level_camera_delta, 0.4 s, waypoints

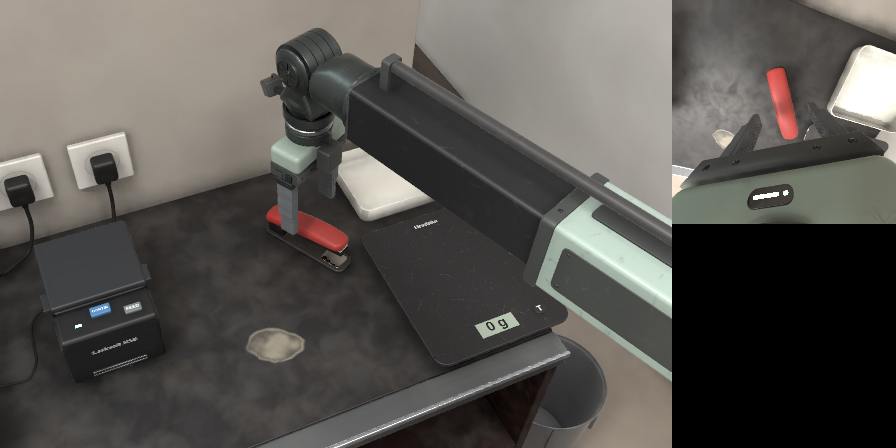R -13 847 808, 0 100 0, 58 0 81, 80. Camera 1737, 2 74 67, 100 -3 0

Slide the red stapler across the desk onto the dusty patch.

R500564500
